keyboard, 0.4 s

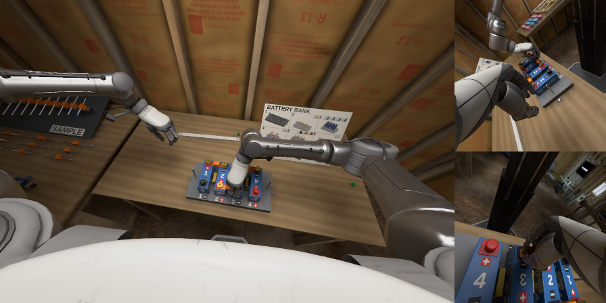R 47 634 248, 0 100 1, -52 1 -85, 14, tips 16 35 134, 28 66 135, 6 64 134, -11 44 64. L -255 498 402, 1 100 0, -96 1 29, 28, tips 15 -28 134, 26 -72 135, 7 -73 135, -11 -44 71. Base. Head 5 55. Camera 761, 0 82 57, 100 0 0

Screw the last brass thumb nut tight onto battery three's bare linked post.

R> d1 e44 x13 thumb -3 -22 11 index 2 10 4 middle 0 9 5 ring 0 1 -2 L> d1 r1 s1
